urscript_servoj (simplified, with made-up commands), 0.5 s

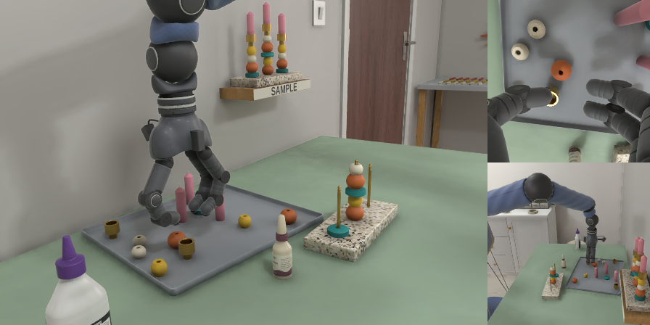R joints 111 28 -125 93 -65 18 -100, 833 -181 61, -2 0 -100, -28 -96 0, 39, tips 0 -32 159, 15 30 160, -15 30 160. Torso joints 473. Base. Camera 461 391 343, 40 -87 -27, -91 -41 -4
servoj([1.9452, 0.4800, -2.1869, 1.6231, -1.1267, 0.3182, -1.7487])
rq_move(190)
set_thumb([0.000, -0.032, 0.159])
set_index([0.015, 0.030, 0.160])
set_middle([-0.015, 0.030, 0.160])
set_torso([0.473])
set_base([0.000, 0.000, 0.0000])

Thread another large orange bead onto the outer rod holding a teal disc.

servoj([1.9137, 0.4450, -2.1996, 1.5611, -1.0978, 0.3174, -1.8390])
set_base([0.000, 0.000, 0.0003])
